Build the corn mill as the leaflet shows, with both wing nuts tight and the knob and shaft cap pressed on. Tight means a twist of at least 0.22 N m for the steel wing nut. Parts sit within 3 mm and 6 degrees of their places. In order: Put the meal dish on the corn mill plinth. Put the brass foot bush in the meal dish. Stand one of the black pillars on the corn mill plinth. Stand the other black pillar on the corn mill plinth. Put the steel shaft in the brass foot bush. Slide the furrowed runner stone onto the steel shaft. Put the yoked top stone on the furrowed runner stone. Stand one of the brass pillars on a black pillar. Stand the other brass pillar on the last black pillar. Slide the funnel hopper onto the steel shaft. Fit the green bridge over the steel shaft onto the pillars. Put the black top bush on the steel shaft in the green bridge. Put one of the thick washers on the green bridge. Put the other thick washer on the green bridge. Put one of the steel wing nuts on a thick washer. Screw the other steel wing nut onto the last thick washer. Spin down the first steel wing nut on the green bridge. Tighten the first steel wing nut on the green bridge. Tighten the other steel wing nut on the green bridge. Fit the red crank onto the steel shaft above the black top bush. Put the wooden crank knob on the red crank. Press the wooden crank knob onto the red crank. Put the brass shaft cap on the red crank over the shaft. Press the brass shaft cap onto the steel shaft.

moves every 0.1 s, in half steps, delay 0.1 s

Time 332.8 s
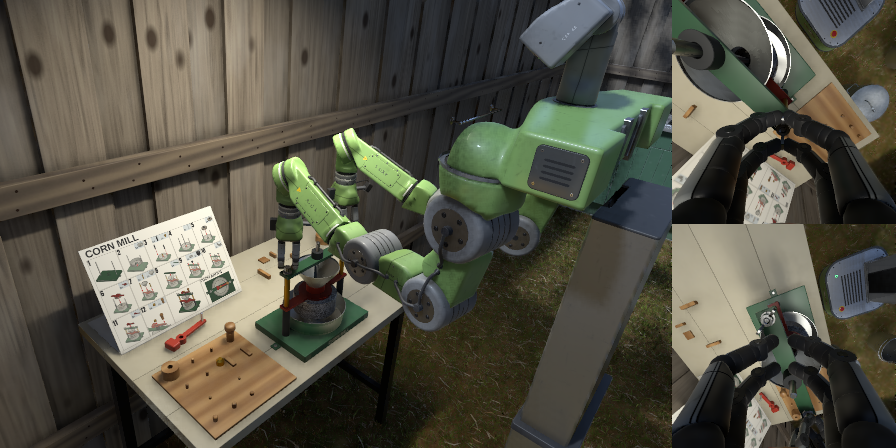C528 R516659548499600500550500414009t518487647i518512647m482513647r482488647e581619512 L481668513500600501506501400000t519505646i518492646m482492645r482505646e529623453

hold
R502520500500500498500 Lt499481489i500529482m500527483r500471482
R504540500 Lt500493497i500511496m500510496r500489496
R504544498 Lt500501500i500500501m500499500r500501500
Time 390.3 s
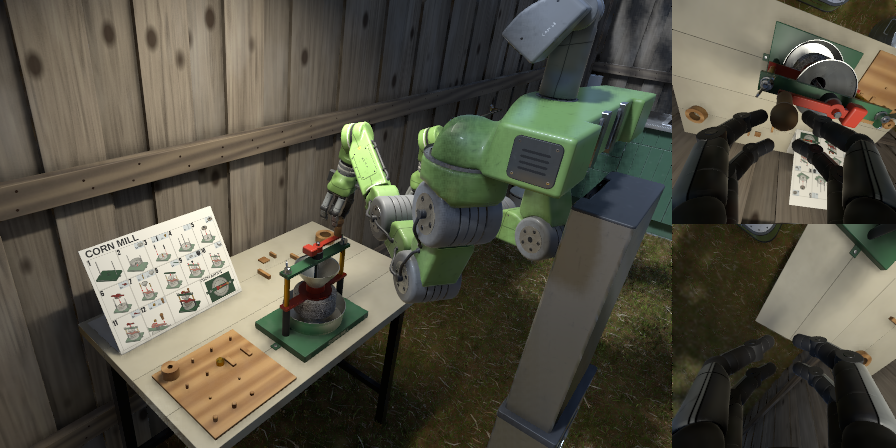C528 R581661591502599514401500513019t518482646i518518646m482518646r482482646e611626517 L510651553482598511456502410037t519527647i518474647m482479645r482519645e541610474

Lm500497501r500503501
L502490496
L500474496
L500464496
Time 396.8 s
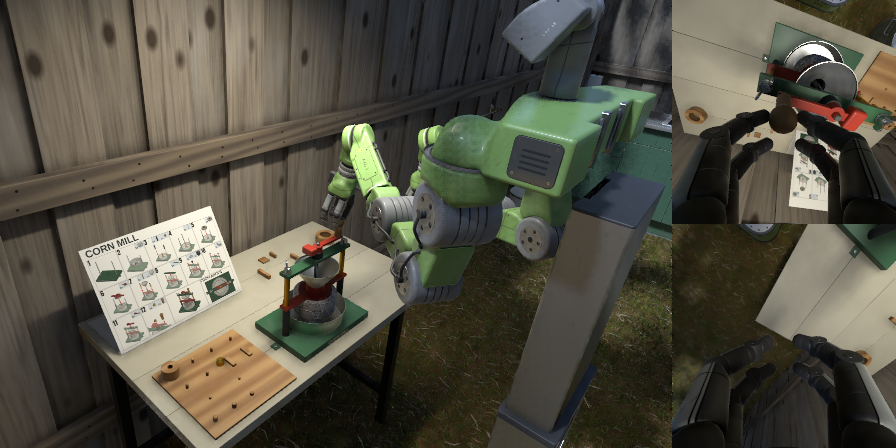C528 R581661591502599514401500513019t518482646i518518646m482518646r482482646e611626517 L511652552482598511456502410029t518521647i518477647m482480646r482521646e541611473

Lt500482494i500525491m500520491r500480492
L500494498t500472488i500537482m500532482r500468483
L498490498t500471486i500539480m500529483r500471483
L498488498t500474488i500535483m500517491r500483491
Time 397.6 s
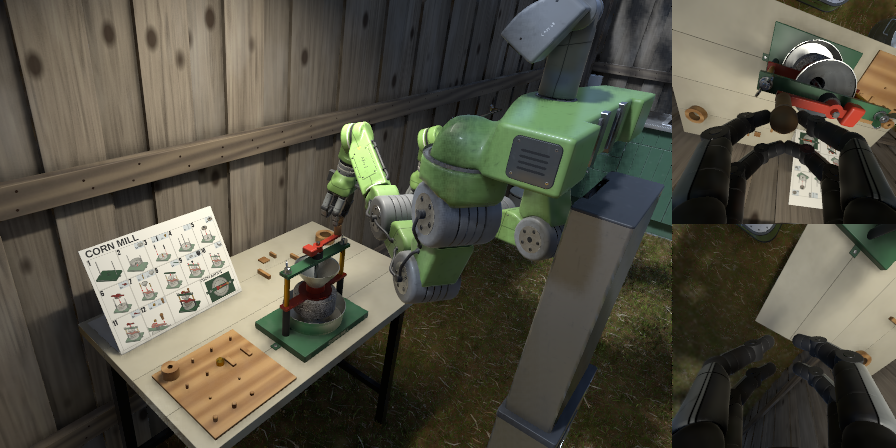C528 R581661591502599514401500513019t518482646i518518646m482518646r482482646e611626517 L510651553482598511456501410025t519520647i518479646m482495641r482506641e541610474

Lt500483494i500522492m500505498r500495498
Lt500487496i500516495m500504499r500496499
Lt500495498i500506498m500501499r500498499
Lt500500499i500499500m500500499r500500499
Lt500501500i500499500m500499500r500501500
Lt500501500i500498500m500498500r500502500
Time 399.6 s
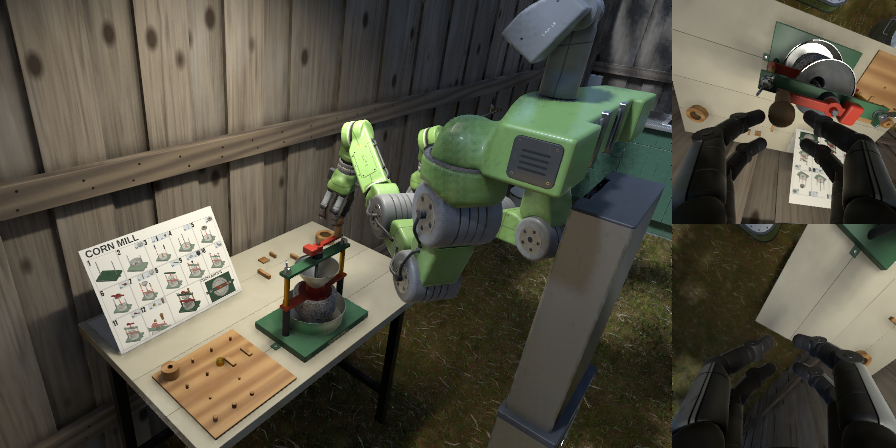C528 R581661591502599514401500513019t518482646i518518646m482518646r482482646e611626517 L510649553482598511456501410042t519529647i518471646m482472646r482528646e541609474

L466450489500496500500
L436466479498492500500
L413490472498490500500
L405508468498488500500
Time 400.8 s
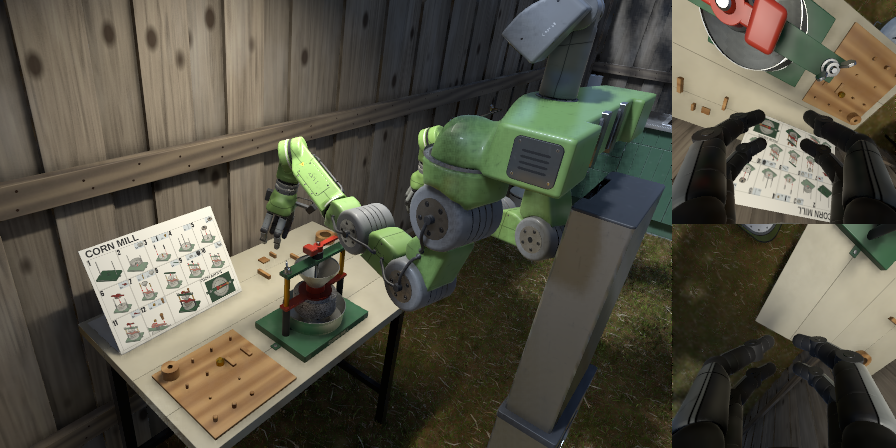C528 R581661591502599514401500513019t518482646i518518646m482518646r482482646e611626517 L468661530481598505475500403042t519529647i518471646m482472646r482528646e524614466

Re498498502 L441560443500488500500e477538477
L441562443500490500500
L443564441500490500500
L443562441500488500500
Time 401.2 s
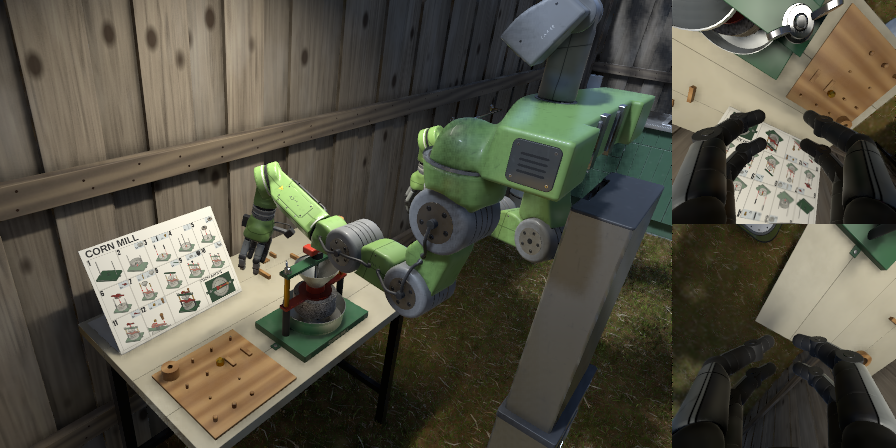C528 R581661591502599514401500513019t518482646i518518646m482518646r482482646e611626517 L455674518482598503484500401042t519529647i518471646m482472646r482528646e519622460

L449566441500488500500
L453568441500488502500
L459572441500488502500
L467576441500490500500
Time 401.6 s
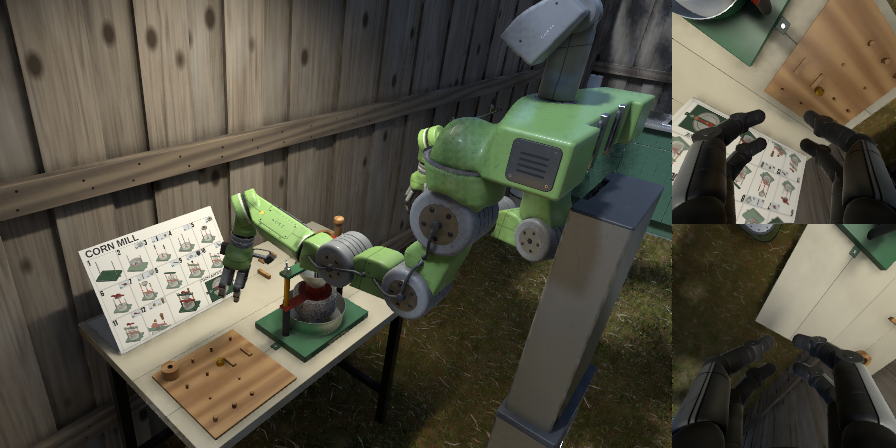C528 R581661591502599514401500513019t518482646i518518646m482518646r482482646e611626517 L443689506482598501492500400042t519529647i518471646m482472646r482528646e515627456

L473578439502490500500
L477578441502488502500
L481578440500488502500
L483574444500490500500
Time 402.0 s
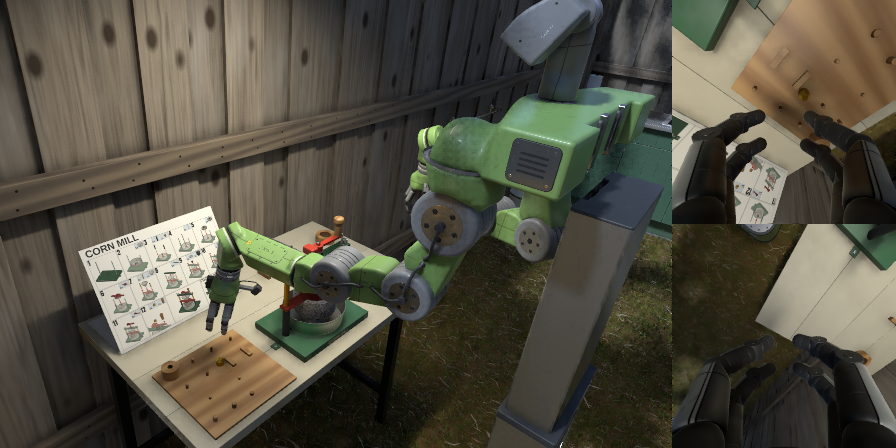C528 R581661591502599514401500513019t518482646i518518646m482518646r482482646e611626517 L437706493483598500501500400042t519529647i518471646m482472646r482528646e512633450

L487556456500492500500
L491536472500494502500
L498518486
hold
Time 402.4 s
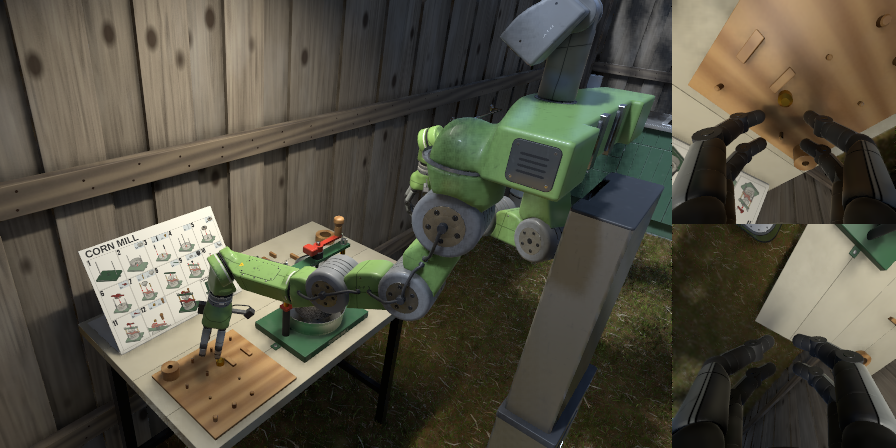C528 R581661591502599514401500513019t518482646i518518646m482518646r482482646e611626517 L434718485483599499506500400042t519529647i518471646m482472646r482528646e510637447

hold
hold
hold
L502500498
hold
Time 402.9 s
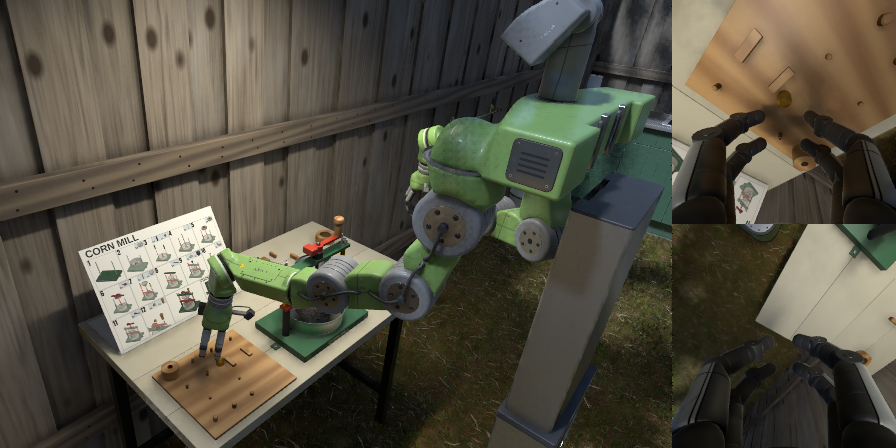C528 R581661591502599514401500513019t518482646i518518646m482518646r482482646e611626517 L434718485482598499506500400042t519529647i518471646m482472646r482528646e510637447

hold
L504498500
hold
hold
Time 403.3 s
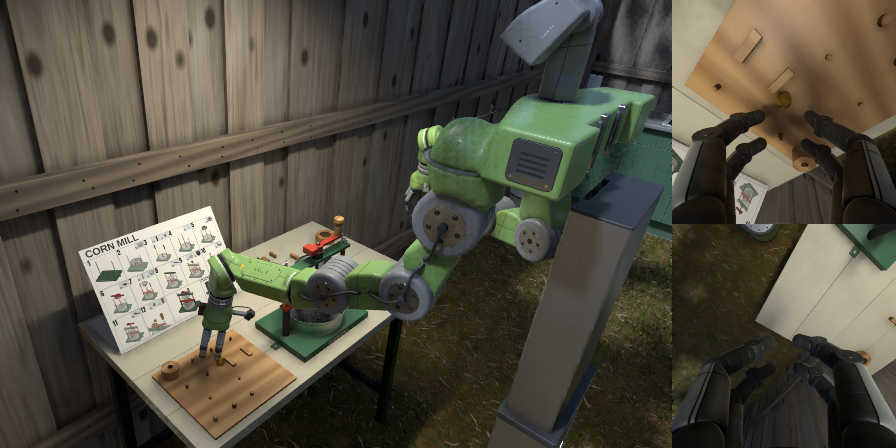C528 R581661591502599514401500513019t518482646i518518646m482518646r482482646e611626517 L435718485482598499506500400042t519529647i518471646m482472646r482528646e511637447

hold
L504516498t499498499i500501500m500501500r500499500
L504532500t499493498i500508498m500509498r500492498
L504536500500500498500t500498499i500502500m500502500r500498500
L502528500t500496499i500506499m500506499r500494499
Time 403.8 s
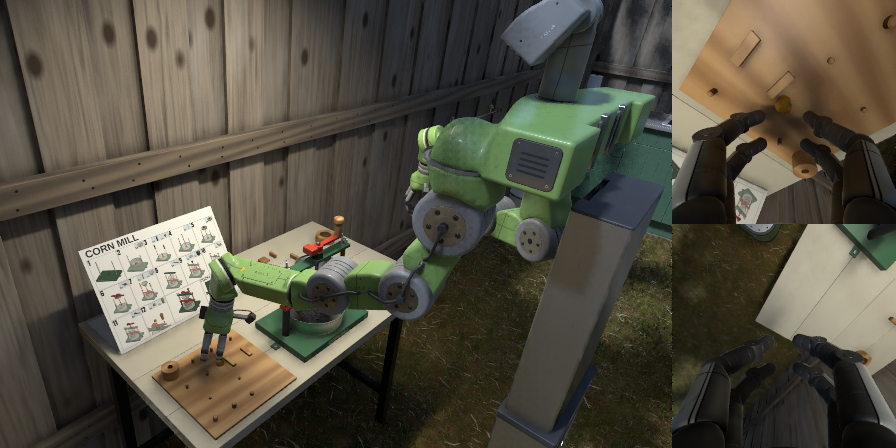C528 R581661591502599514401500513019t518482646i518518646m482518646r482482646e611626517 L435722485483598499506500400038t518526646i518473646m482473646r482526646e510638447

L502524498t500502501i500499501m500498501r500502501
L502520498i500499501r500502501
L502508498m500497501
hold
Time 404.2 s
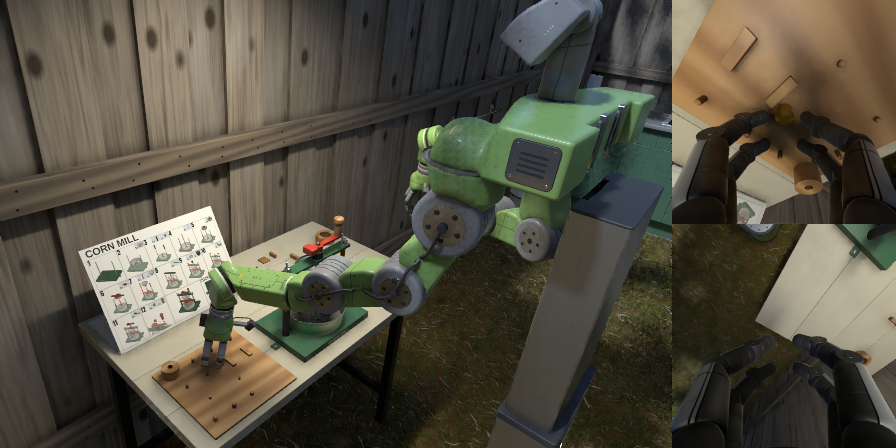C528 R581661591502599514401500513019t518482646i518518646m482518646r482482646e611626517 L435728485483599499506500400034t518525646i518475646m482476646r482524646e508638448

hold
hold
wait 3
Lt500494500i500506500m500506500r500494500
Lt500489500i500511500m500511500r500488500
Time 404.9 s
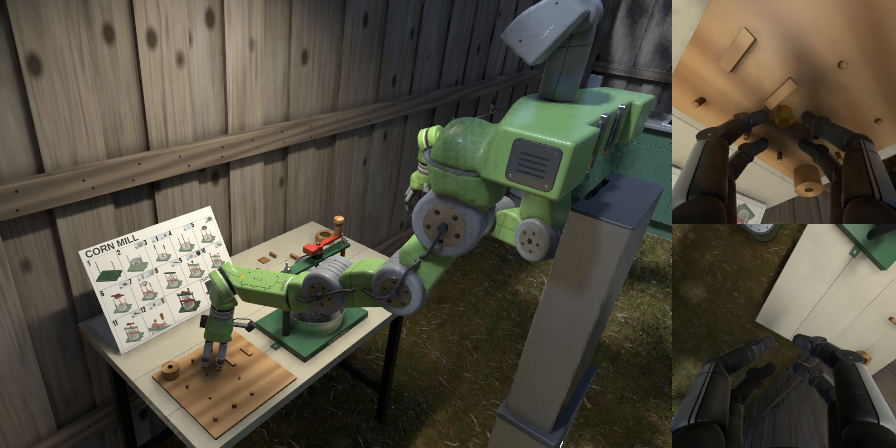C528 R581661591502599514401500513019t518482646i518518646m482518646r482482646e611626517 L435728485483599499506500400036t518526647i518474647m482474647r482526647e508639448

Lt500488500i500512500m500512500r500488500
Lt500495499i500507498m500507498r500493498
Lt500491496i500515494m500514494r500486494
L502498500t500485493i500524489m500520490r500480490
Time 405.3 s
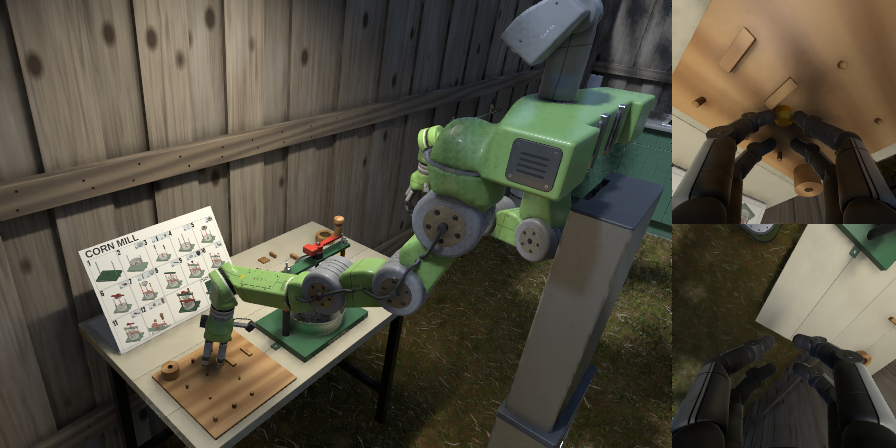C528 R581661591502599514401500513019t518482646i518518646m482518646r482482646e611626517 L435728485483599499506500400019t518517647i518482647m482485647r482515647e508639448

Lt500483493i500524489m500519491r500481491
Lt500482493i500524489m500514494r500486494
hold
Lt500488495i500517493m500506498r500494498
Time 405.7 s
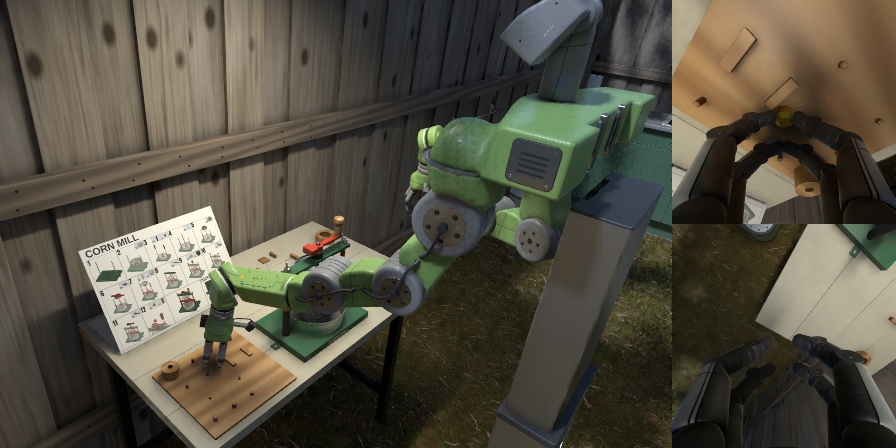C528 R581661591502599514401500513019t518482646i518518646m482518646r482482646e611626517 L435728485483599499506500400016t518516646i518484646m482494642r482505642e508639448

Lt500492497i500511496m500501500r500499500
hold
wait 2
L502490498
L502478498
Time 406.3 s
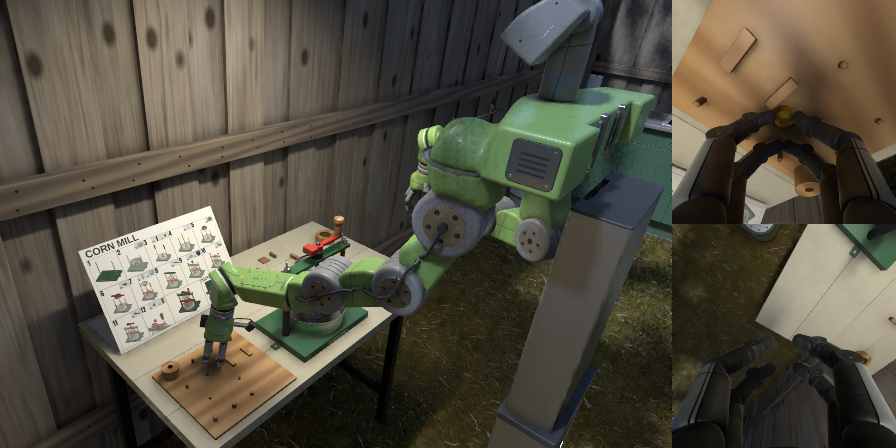C528 R581661591502599514401500513019t518482646i518518646m482518646r482482646e611626517 L435728485483599499506500400017t518516647i518483646m482493643r482506643e508639448

L500472498
L500474498
L502482498
hold
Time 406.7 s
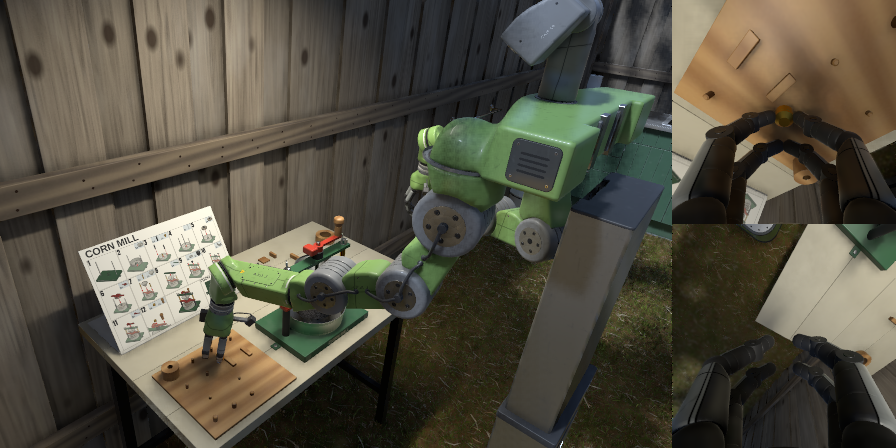C528 R581661591502599514401500513019t518482646i518518646m482518646r482482646e611626517 L435723485483599499506500400017t518516647i518483646m482493643r482506643e510638448

hold
hold
hold
L514474508500514500500
L526448517500528500500
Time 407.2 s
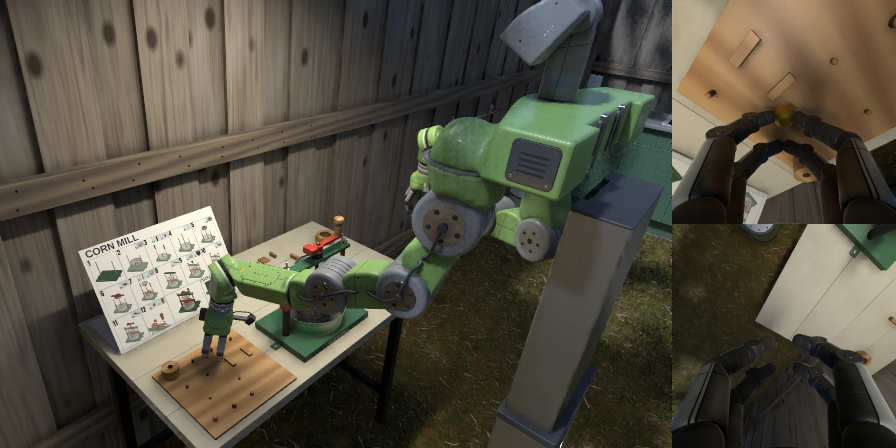C528 R581661591502599514401500513019t518482646i518518646m482518646r482482646e611626517 L435722485483599499505500400017t518516647i518483646m482493643r482506643e510638448

L537428525500540500500t500491497i500513496m500503499r500497499
L541416529500546500500t500489496i500515495m500505498r500495498
L543410531500550500500t500487495i500518493m500508496r500492496
L543408533500552500500t500486494i500521492m500510495r500490495
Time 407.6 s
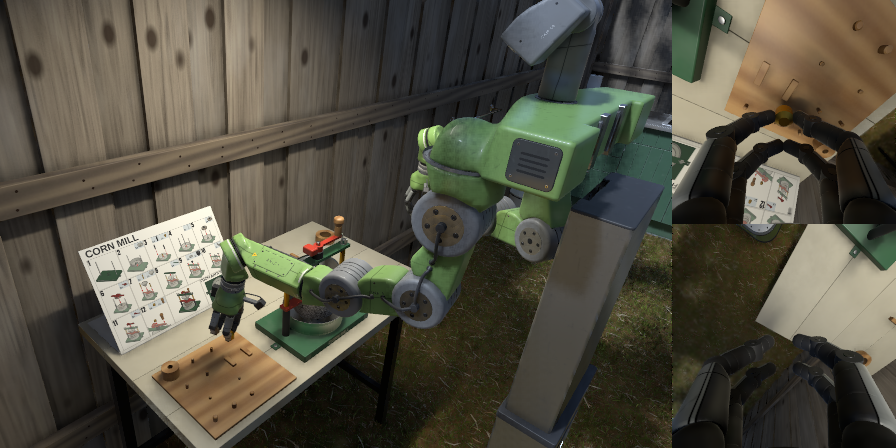C528 R581661591502599514401500513019t518482646i518518646m482518646r482482646e611626517 L443706491483598504475500403017t518516647i518483646m482493643r482506643e517638446

L543410533500550498500t500484493i500523490m500512494r500488494
L543410533500550498500t500483492i500525489m500514493r500486493
L543410533500552498500
L543408533500552498500r500487493
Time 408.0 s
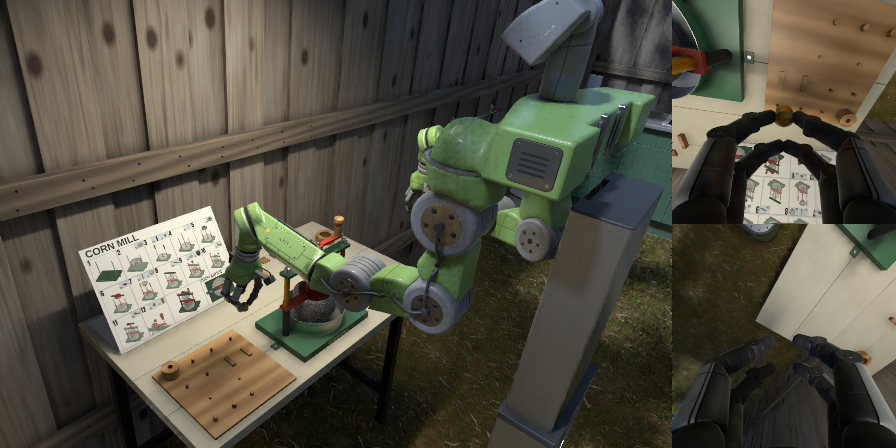C528 R581661591502599514401500513019t518482646i518518646m482518646r482482646e611626517 L452687498485598511441500419016t518516646i518484646m482494643r482505643e522634445

L543408531500550498500
L545410533500550498500e500468516
L547414535500552498500e496468520
L549418539500554498500
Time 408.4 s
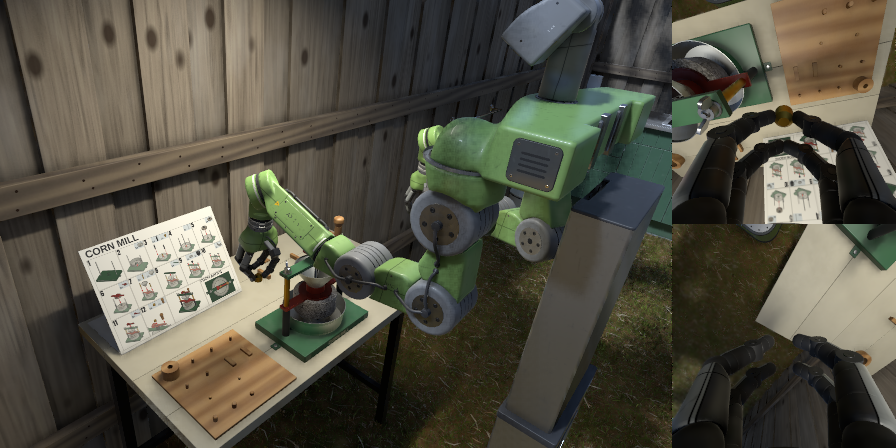C528 R581661591502599514401500513019t518482646i518518646m482518646r482482646e611626517 L461668506490598515416500446016t518515646i518484646m482494643r482505643e524628447

L555430543500554498500
L563446549500554498500
L569458554500554500500
L575472558500552500500
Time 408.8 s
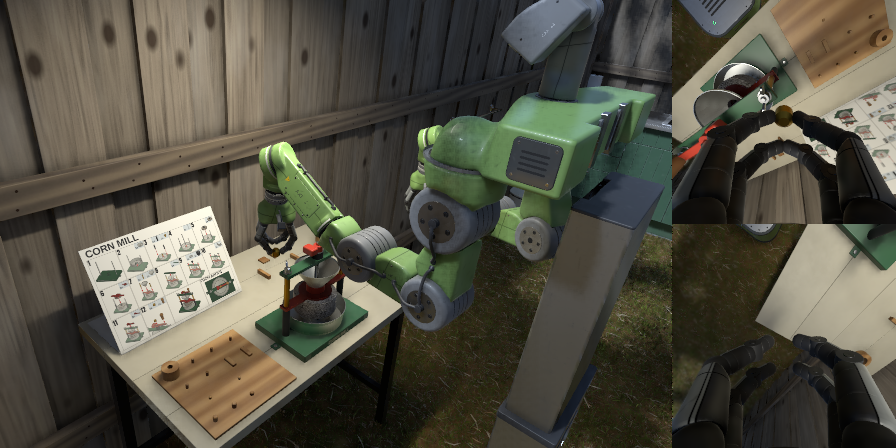C528 R581661591502599514401500513019t518482646i518518646m482518646r482482646e611626517 L474654516497598518401500483016t518515646i518484646m482494643r482505643e525621452

L579484560500552500500t500488495i500518493m500506497r500494497
L581494562500550500500t500493497i500512496m500501500r500499500
L579498562502550498500
L575498558502546498500t500491497i500513495m500502499r500498499
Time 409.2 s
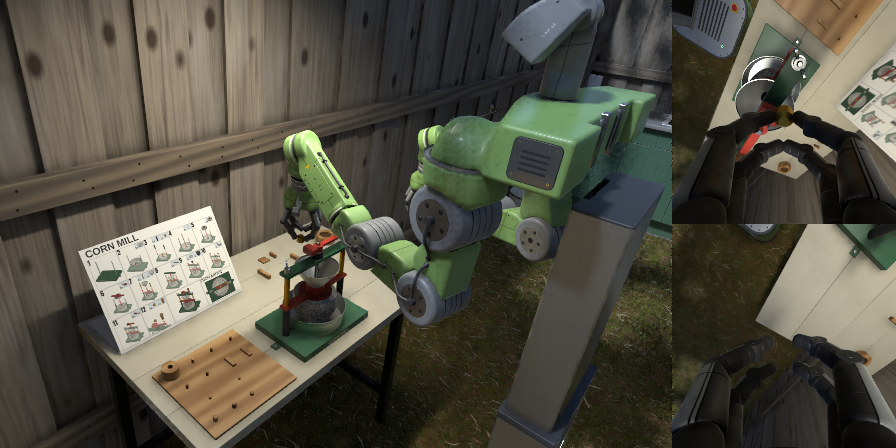C528 R581661591502599514401500513019t518482646i518518646m482518646r482482646e611626517 L491652529503599517402499522017t518516646i518483647m482493643r482506643e529618458

L559498545502536500500t500489496i500515494m500505497r500495497
L539496527502524500500t500491496i500513495m500503498r500497498
L520498512502512500500t500492497i500512496m500501499r500498499
Lm500501500
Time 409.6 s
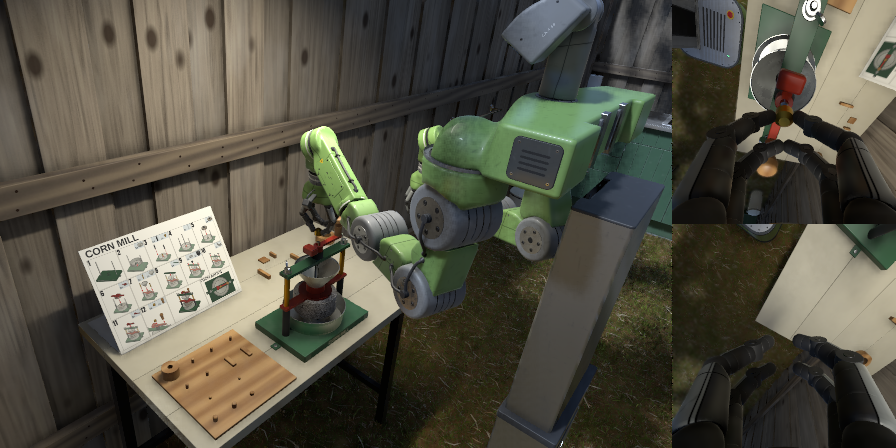C528 R581661591502599514401500513019t518482646i518518646m482518646r482482646e611626517 L502651539507598516410499544017t518516646i518483647m482493643r482506643e532617464

hold
hold
hold
hold
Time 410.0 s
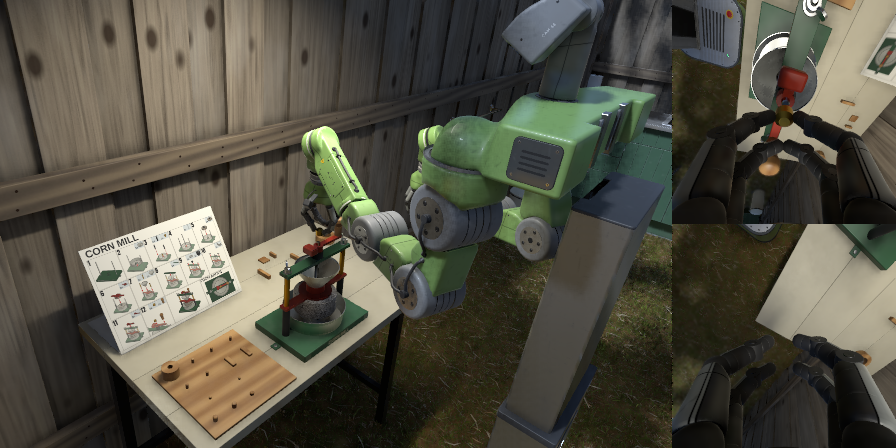C528 R581661591502599514401500513019t518482646i518518646m482518646r482482646e611626517 L502652539507598517410499545017t518516646i518483647m482493643r482506643e532617464

hold
hold
L500498496
hold
L500498494
L500498496
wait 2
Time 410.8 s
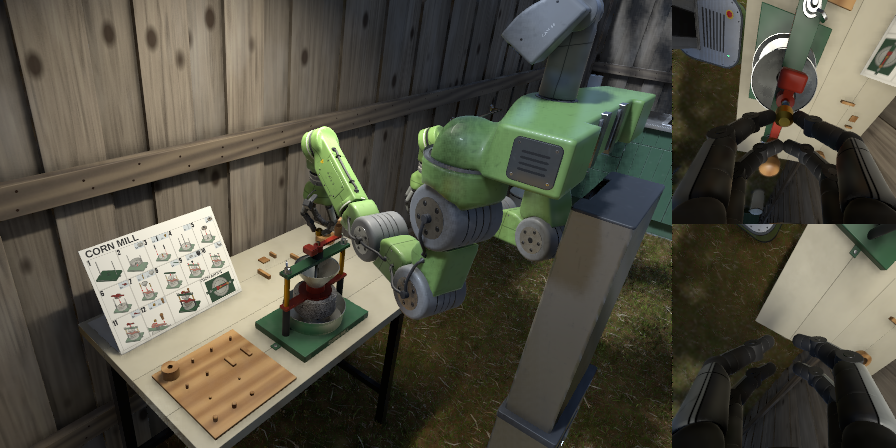C528 R581661591502599514401500513019t518482646i518518646m482518646r482482646e611626517 L502652538507598517410499544017t518516646i518483647m482493643r482506643e532617464

L498512492
L494524490498500498500
L496526494
L500518502
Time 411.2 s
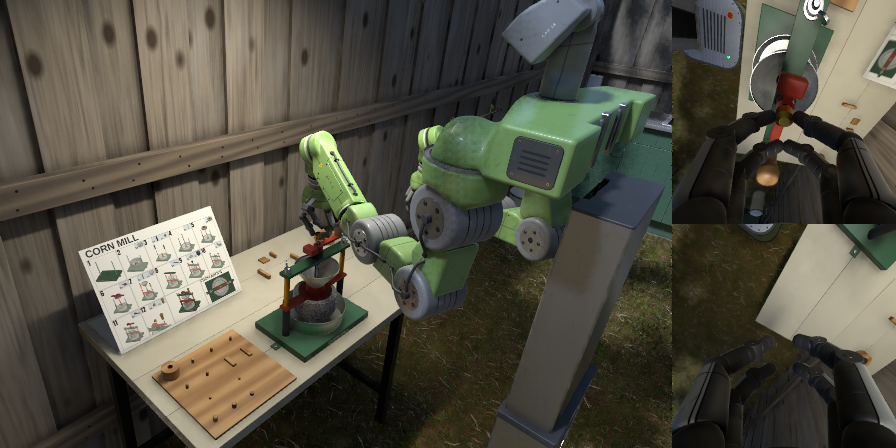C528 R581661591502599514401500513019t518482646i518518646m482518646r482482646e611626517 L501655538508598516410500544017t518516646i518483647m482493643r482506643e532619464

L504516504
L504512504
L504508500
L502504496
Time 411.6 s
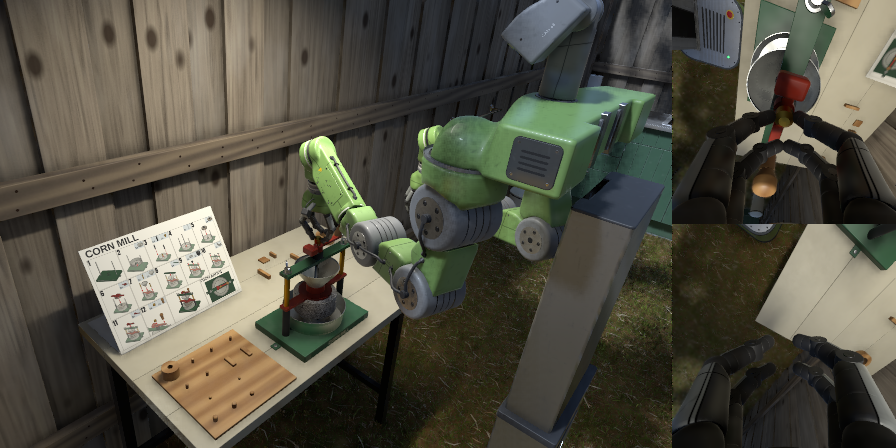C528 R581661591502599514401500513019t518482646i518518646m482518646r482482646e611626517 L502659539508598515410501544017t518516646i518483647m482493643r482506643e532620464

hold
hold
hold
L500502496
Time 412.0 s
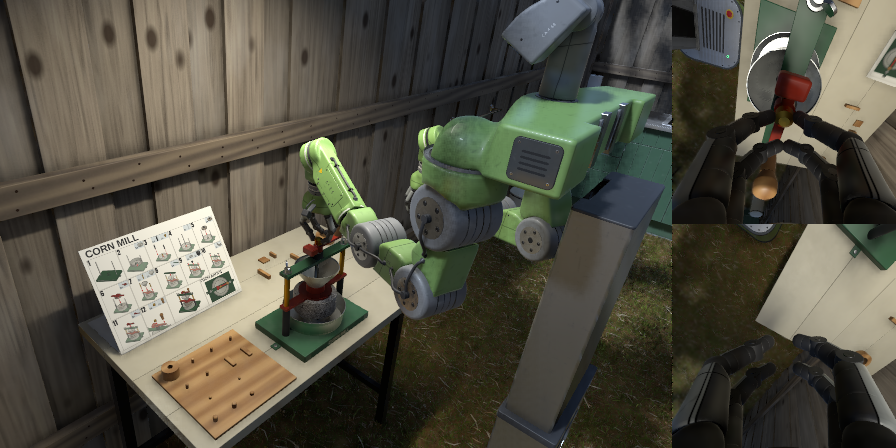C528 R581661591502599514401500513019t518482646i518518646m482518646r482482646e611626517 L502659539508598516410500544017t518516646i518483647m482493643r482506643e532621464

hold
L500502496
hold
hold
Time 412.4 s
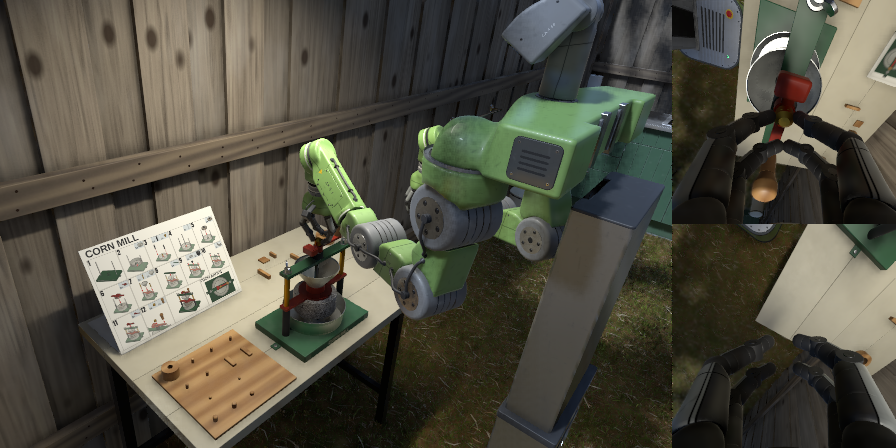C528 R581661591502599514401500513019t518482646i518518646m482518646r482482646e611626517 L502660539508598516410500545017t518516646i518483647m482493643r482506643e532621464

hold
Lt500496499i500506498m500501500r500499500
Lt501500500i500501500m500501500r500499500
Lt500501500i500499500m500499500r500501500
Lt500501500i500498500m500498500r500502500
Lt500502500i500498500m500497500r500503500
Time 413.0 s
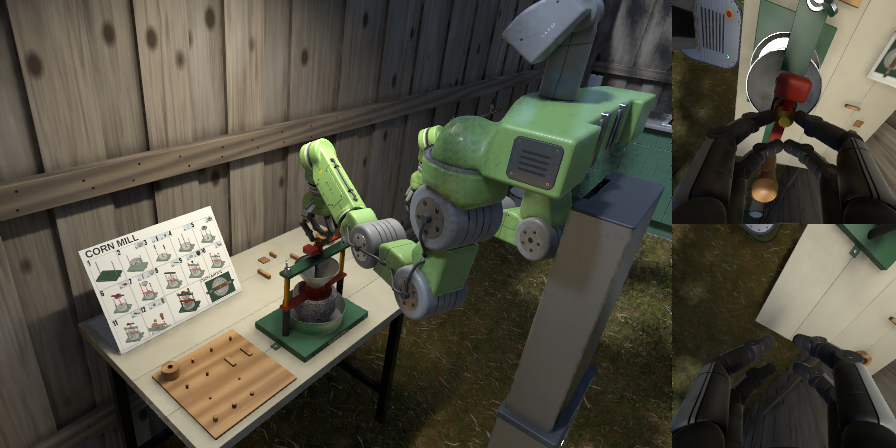C528 R581661591502599514401500513019t518482646i518518646m482518646r482482646e611626517 L502660539508598516410500544019t519518647i518482647m482492644r482507644e532621464

Lt500503500i500497500m500497500r500503500
Lm500497500r500503500
Lm500493502r500508502
Lm500492502r500509502
